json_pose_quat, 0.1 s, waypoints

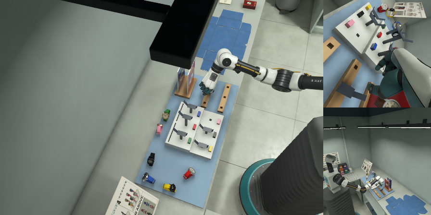R 588 -385 123, 33 -10 -94, 30 95 0, 23, tips 16 20 124, 15 73 125, 6 44 74, -10 41 66, -21 39 59. Base. Camera 696 453 1397, 9 -49 -87, -100 -7 -7
{"arm": {"position": [0.588, -0.385, 0.123], "rotation": [0.172, 0.151, 0.973, -0.025], "gripper": 0.023, "thumb": [0.016, 0.020, 0.124], "index": [0.015, 0.073, 0.125], "middle": [0.006, 0.044, 0.074], "ring": [-0.010, 0.041, 0.066], "little": [-0.021, 0.039, 0.059]}, "base": [0.000, 0.000, 0.000]}

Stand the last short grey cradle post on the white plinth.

{"arm": {"position": [0.564, -0.424, 0.093], "rotation": [0.172, 0.146, 0.974, -0.025], "thumb": [0.015, 0.020, 0.124], "index": [0.015, 0.073, 0.126]}}
